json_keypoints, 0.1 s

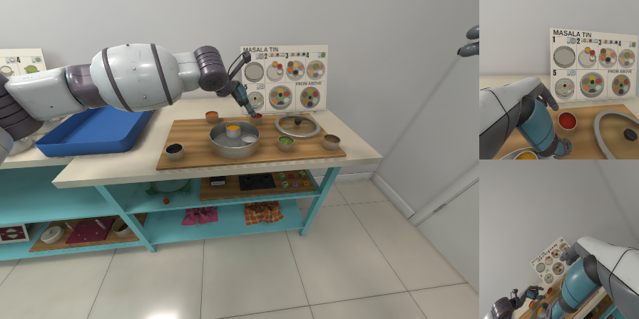R 594 -226 1213, 29 90 -32, 95 -30 5, 119, tips 21 -14 152, 30 130 154, 6 130 155. L 887 157 957, 26 -52 -82, -88 -47 1, 46, tips 21 -13 153, 21 -103 155, 9 -54 93. Camera 257 23 1245, 73 20 -65, 27 -96 0
{"right": {"points": [558.3, -334.4, 1251.1, 527.2, -205.9, 1209.4, 659.8, -246.9, 1215.6], "thumb": [21.3, -13.5, 151.9], "index": [29.9, 129.6, 153.6], "middle": [5.7, 130.2, 154.5]}, "left": {"points": [855.9, 219.1, 1055.2, 858.4, 141.9, 957.7, 916.2, 172.7, 956.8], "thumb": [21.5, -12.6, 153.2], "index": [21.4, -103.1, 154.8], "middle": [8.7, -54.1, 92.9]}}

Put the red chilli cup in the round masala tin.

{"right": {"points": [558.1, -334.4, 1251.1, 527.0, -205.8, 1209.5, 659.7, -246.9, 1215.8]}, "left": {"points": [868.6, 218.1, 1054.0, 880.3, 142.0, 956.4, 934.5, 178.7, 956.1], "thumb": [21.2, -13.1, 153.2], "index": [21.4, -102.5, 154.8], "middle": [8.7, -54.1, 93.1]}}
